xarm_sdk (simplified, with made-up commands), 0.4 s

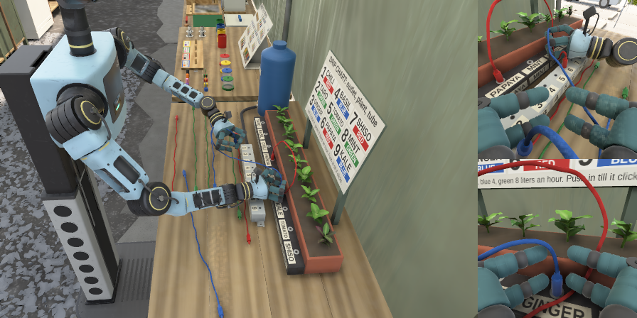R 653 -68 78, 97 24 -1, 24 -97 2, 19, tips 19 -18 109, 19 18 109, -19 17 109, -19 -18 109. L 496 105 97, 47 -78 -40, -84 -54 7, 16, tips 19 16 109, 19 -16 109, -19 -16 109, -19 16 109. Base. Camera 376 -958 926, 9 77 -63, 100 -9 3
right.set_servo_cartesian([653.3, -67.7, 77.6, 122.3, -88.7, 71.9])
right.set_gripper_position(148)
right.move_thumb(18.6, -17.7, 109.4)
right.move_index(18.6, 18.0, 109.0)
right.move_middle(-18.6, 17.2, 109.0)
right.move_ring(-18.6, -17.7, 108.7)
left.set_servo_cartesian([496.3, 104.7, 97.0, 169.6, -65.7, -47.5])
left.set_gripper_position(122)
left.move_thumb(18.6, 16.0, 108.8)
left.move_index(18.6, -16.3, 108.9)
left.move_middle(-18.6, -16.3, 109.0)
left.move_ring(-18.6, 15.7, 108.8)
base.move(0.0, 0.0, 0.0)

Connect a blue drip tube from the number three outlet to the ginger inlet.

right.set_servo_cartesian([653.2, -68.0, 77.7, 116.9, -88.8, 77.3])
right.move_thumb(18.6, -18.5, 109.3)
right.move_index(18.6, 17.9, 109.2)
right.move_middle(-18.6, 18.2, 109.2)
right.move_ring(-18.6, -17.6, 109.1)
left.set_servo_cartesian([467.5, 118.9, 72.8, 184.5, -38.8, -68.7])
left.set_gripper_position(121)
left.move_index(18.6, -16.2, 108.8)
left.move_middle(-18.6, -15.6, 109.0)
left.move_ring(-18.6, 15.7, 108.7)
base.move(-0.1, 0.1, 0.0)
